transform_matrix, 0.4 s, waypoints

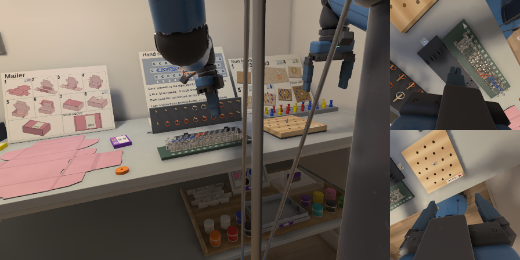R 435 -187 163, 14 0 -99, 0 -100 0, 94. L 505 131 92, -10 -16 -98, -84 54 0, 2. Base. Camera -223 172 250, 96 4 -28, 2 -100 -8
right matrix: 0.990 0.003 0.140 0.435 0.004 -1.000 -0.002 -0.187 0.140 0.002 -0.990 0.163; gripper: 0.094
left matrix: -0.529 -0.843 -0.096 0.505 -0.828 0.538 -0.159 0.131 0.186 -0.004 -0.983 0.092; gripper: 0.002
base: 0.000 0.000 0.000

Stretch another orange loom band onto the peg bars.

right matrix: 0.990 0.003 0.141 0.435 0.004 -1.000 -0.001 -0.187 0.141 0.002 -0.990 0.163
left matrix: -0.524 -0.843 -0.120 0.483 -0.822 0.537 -0.187 0.146 0.222 0.001 -0.975 0.090; gripper: 0.006
